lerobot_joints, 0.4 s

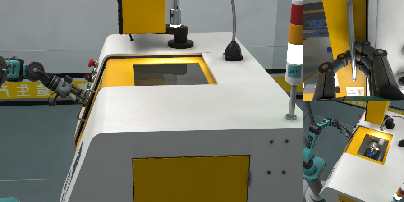R joints -81 35 82 67 27 -61, 355 474 1169, 83 -2 -56, 2 100 0, 0, tips 0 -8 120, 19 6 123, 0 3 122, -19 -1 120. Camera 529 -1418 1871, 5 94 -35, 100 -5 -1
{"j1.pos": -81.2, "j2.pos": 34.6, "j3.pos": 81.6, "j4.pos": 67.4, "j5.pos": 26.8, "j6.pos": -60.9, "grip.pos": 0, "thumb_x.pos": 0.0, "thumb_y.pos": -8.0, "thumb_z.pos": 119.9, "index_x.pos": 19.3, "index_y.pos": 6.1, "index_z.pos": 122.9, "middle_x.pos": 0.0, "middle_y.pos": 3.5, "middle_z.pos": 122.0, "ring_x.pos": -19.3, "ring_y.pos": -1.1, "ring_z.pos": 120.0}

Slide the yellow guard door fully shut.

{"j1.pos": -81.4, "j2.pos": 34.6, "j3.pos": 81.5, "j4.pos": 67.5, "j5.pos": 26.9, "j6.pos": -61.1, "grip.pos": 11, "thumb_x.pos": 0.0, "thumb_y.pos": -17.6, "thumb_z.pos": 120.1, "index_x.pos": 19.3, "index_y.pos": 16.1, "index_z.pos": 122.5, "middle_x.pos": 0.0, "middle_y.pos": 13.7, "middle_z.pos": 122.7, "ring_x.pos": -19.3, "ring_y.pos": 11.1, "ring_z.pos": 121.6}
